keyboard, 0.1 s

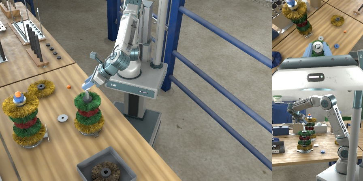R -191 845 1018, -69 71 11, 15 -1 99, 36. Base. Camera 1944, 3 65 76, 100 -5 0

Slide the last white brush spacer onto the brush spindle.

> a1 f18 x10
